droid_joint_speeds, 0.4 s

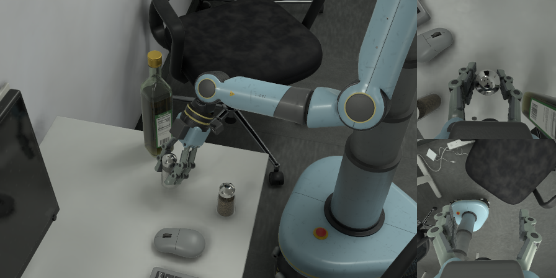R joints 30 0 86 0 -115 0, 516 -241 959, 0 0 -100, 0 -100 0, 104. L joints -4 28 88 -5 -70 71, 397 541 812, 25 52 -82, 90 -43 0, 39. Torso joints 562. Camera -50 1356 1870, 27 -65 -71, -91 -41 2

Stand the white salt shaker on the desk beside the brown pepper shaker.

[0.00, 0.00, 0.00, 0.00, 0.00, 0.00, 0.00, -0.23, -0.27, 0.37, -0.35, -0.54, 0.64, 0.66, 0.000]
